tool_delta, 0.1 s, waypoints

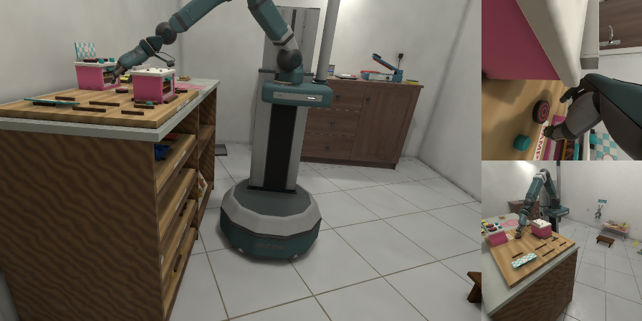R -431 146 1045, -55 78 29, -49 -2 -87, 36, tips 15 11 125, 15 82 125, 6 43 75. Base. Camera 1012, 2 39 92, 100 -6 0

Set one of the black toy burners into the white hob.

R502500507500498497500t500500500i500500500m500500500 B499500500
